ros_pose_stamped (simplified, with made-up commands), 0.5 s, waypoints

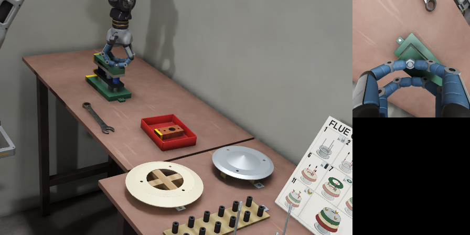R 853 73 979, -1 0 -100, -70 71 1, 13, tips 19 -16 130, 18 13 131, -18 5 127, -18 -6 127. Camera 24 -1435 1650, 54 71 -45, 83 -55 10
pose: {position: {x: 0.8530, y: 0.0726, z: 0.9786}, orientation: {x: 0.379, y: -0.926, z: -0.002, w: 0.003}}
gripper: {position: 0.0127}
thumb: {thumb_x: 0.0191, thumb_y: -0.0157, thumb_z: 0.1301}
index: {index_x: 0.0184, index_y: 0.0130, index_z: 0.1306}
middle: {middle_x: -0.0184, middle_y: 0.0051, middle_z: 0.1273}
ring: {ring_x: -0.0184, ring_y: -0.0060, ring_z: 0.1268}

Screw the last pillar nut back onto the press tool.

pose: {position: {x: 0.8576, y: 0.0519, z: 0.9774}, orientation: {x: -0.194, y: -0.981, z: 0.000, w: 0.003}}
gripper: {position: 0.0000}
thumb: {thumb_x: 0.0189, thumb_y: -0.0029, thumb_z: 0.1227}
index: {index_x: 0.0184, index_y: -0.0088, index_z: 0.1170}
middle: {middle_x: -0.0184, middle_y: -0.0079, middle_z: 0.1186}
ring: {ring_x: -0.0184, ring_y: 0.0065, ring_z: 0.1191}
